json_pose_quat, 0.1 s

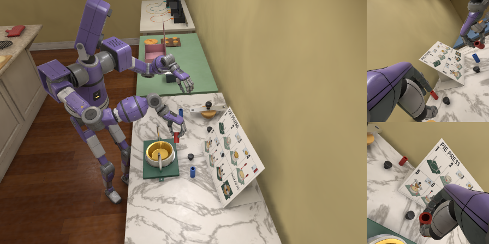R 621 70 1028, 15 -18 -97, 78 63 1, 20, tips 15 29 124, 21 65 126, 4 64 126, -13 59 121. L 452 357 1068, 41 -5 -91, -90 13 -42, 32, tips 15 -23 124, 21 -70 126, 4 -70 125, -13 -70 122. Base. Camera 1238 -618 1920, -48 58 -66, 77 63 -1
{"right": {"position": [0.621, 0.070, 1.028], "rotation": [0.105, 0.430, 0.895, -0.047], "gripper": 0.020, "thumb": [0.015, 0.029, 0.124], "index": [0.021, 0.065, 0.126], "middle": [0.004, 0.064, 0.126], "ring": [-0.013, 0.059, 0.121]}, "left": {"position": [0.452, 0.357, 1.068], "rotation": [0.142, -0.639, 0.739, -0.160], "gripper": 0.032, "thumb": [0.015, -0.023, 0.124], "index": [0.021, -0.070, 0.126], "middle": [0.004, -0.070, 0.125], "ring": [-0.013, -0.070, 0.122]}, "base": [0.000, 0.000, 0.000]}

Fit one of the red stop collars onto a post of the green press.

{"right": {"position": [0.625, 0.034, 1.050], "rotation": [0.033, 0.464, 0.885, -0.016], "gripper": 0.005, "thumb": [0.016, 0.037, 0.122], "index": [0.021, 0.059, 0.124], "middle": [0.004, 0.062, 0.124], "ring": [-0.013, 0.058, 0.121]}, "left": {"rotation": [0.141, -0.639, 0.739, -0.159]}}
